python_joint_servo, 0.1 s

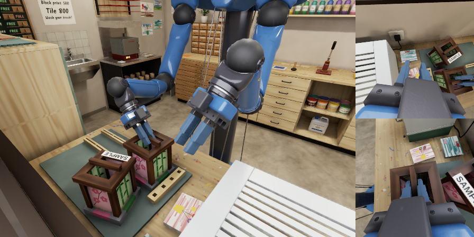R joints -9 30 80 40 -100 -71, 598 9 187, 0 64 -76, 100 1 1, 18. L joints 9 36 99 19 -99 -21, 702 244 339, 60 -23 -76, -36 -93 1, 28. Torso joints 716. Base. Camera 979 434 590, -69 -53 -49, -61 79 0
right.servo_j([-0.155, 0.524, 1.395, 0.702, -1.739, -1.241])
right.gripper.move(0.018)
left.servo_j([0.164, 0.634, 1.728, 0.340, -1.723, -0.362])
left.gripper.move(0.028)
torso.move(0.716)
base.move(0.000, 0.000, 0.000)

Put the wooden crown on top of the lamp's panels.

right.servo_j([-0.155, 0.524, 1.393, 0.702, -1.738, -1.242])
right.gripper.move(0.041)
